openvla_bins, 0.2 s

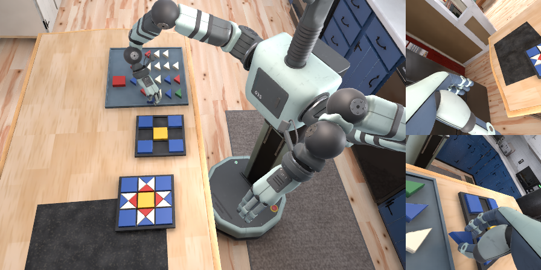R -208 -151 1251, -7 57 82, 66 65 -39, 18, tips 13 25 105, 20 55 106, 5 55 105, -8 36 46. L 123 142 655, -7 56 82, 82 -44 37, 81, tips 13 10 103, 18 -89 104, 3 -89 105, -11 -90 102. Base. Camera 1021, 8 -56 -82

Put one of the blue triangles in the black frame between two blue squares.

121 156 109 133 97 84 9 128 128 128 128 128 128 128 128 128 128 128 128 128 128 128 128 128 128 255 128 128 128 128 128 128 128 128 128 128 128 128 128 128 128
